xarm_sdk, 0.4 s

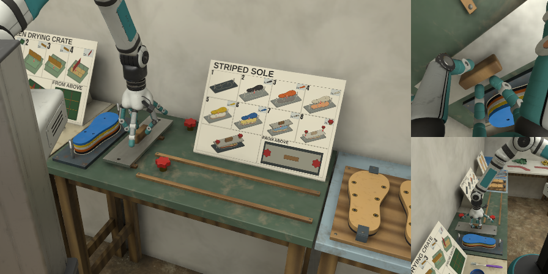R 578 -198 55, 0 0 -100, 39 92 0, 37, tips 0 -28 146, 113 -36 129, 15 21 147, -16 21 147, -113 -36 129. Base. Camera -644 -378 767, 85 -3 -52, -2 -100 1
arm.set_servo_cartesian([577.8, -198.1, 54.6, -179.9, -0.1, 156.8])
arm.set_gripper_position(201)
arm.move_thumb(0.0, -27.6, 146.4)
arm.move_index(113.0, -36.5, 128.5)
arm.move_middle(15.2, 21.1, 146.8)
arm.move_ring(-15.7, 21.4, 146.6)
arm.move_little(-113.2, -36.5, 128.8)
base.move(0.0, 0.0, 0.0)

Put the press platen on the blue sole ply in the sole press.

arm.set_servo_cartesian([577.9, -197.9, 45.6, -179.9, 0.0, 156.8])
arm.set_gripper_position(178)
arm.move_thumb(0.0, -26.2, 147.1)
arm.move_index(112.1, -36.5, 129.0)
arm.move_middle(15.6, 21.2, 145.9)
arm.move_ring(-15.7, 21.3, 146.3)
arm.move_little(-114.1, -37.0, 127.8)
